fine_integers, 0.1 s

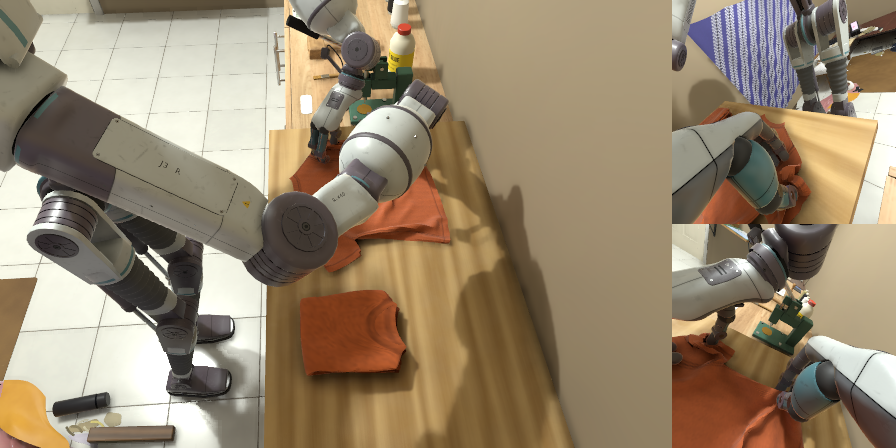R 660 157 55, 0 0 -100, 17 99 0, 0, tips 21 53 151, 31 68 154, 6 66 153. L 479 201 22, -3 -1 -100, 56 83 -2, 42, tips 21 -26 153, 30 -89 155, 6 -89 154. Base. Camera 437 -731 922, 4 60 -80, 100 -7 0
65968,15661,5543,2669,31292,30,0,2139,5258,15125,3089,6828,15414,576,6609,15264,47869,20138,2177,-9092,-29848,299,4242,2127,-2598,15318,2992,-8865,15468,604,-8895,15434,0,0,0

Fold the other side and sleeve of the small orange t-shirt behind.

66016,15668,5572,2661,31273,57,0,2488,7517,14086,2914,4943,14596,658,6059,15026,47848,20222,1878,-9107,-29812,443,1831,2327,-4498,14918,2992,-7665,15169,604,-8295,15234,5,0,0
